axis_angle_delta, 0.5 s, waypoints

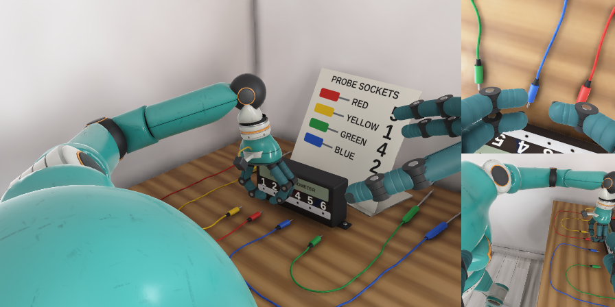R 332 -60 354, -24 87 -42, 94 32 13, 126, tips 0 -75 146, 12 74 147, -12 74 147. L 488 322 70, 8 -16 -98, -30 94 -17, 17, tips 0 18 129, 12 -17 131, -12 -17 131. Camera -27 -306 545, 51 76 -41, 81 -58 -6

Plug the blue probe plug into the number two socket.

right position: 0.0 0.0 0.0
left position: 1.8 -1.0 -2.1; rotation: 0.44 0.16 -0.89 20.7; gripper: 1.8; thumb: 0.0 0.0 0.0; index: 0.0 0.0 0.0; middle: 0.0 0.0 0.0
